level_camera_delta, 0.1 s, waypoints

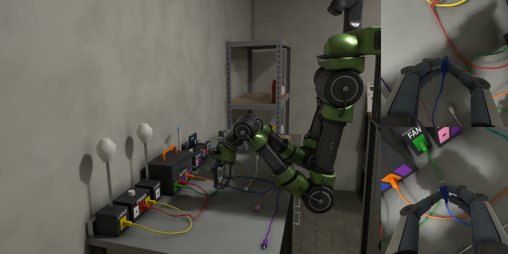R 114 453 1379, -38 84 38, 76 5 65, 9, tips 0 -12 144, 12 13 146, -12 14 145. L 87 441 1098, -25 96 -15, -54 -1 84, 9, tips 0 14 144, 12 -12 146, -12 -12 146. Base. Camera 526, -1 20 98, 100 4 0

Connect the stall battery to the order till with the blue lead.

R414509398518467509491t500533479i500468481m500470483 L497502482496506504491t500468482i500532481m500531481 B499500500
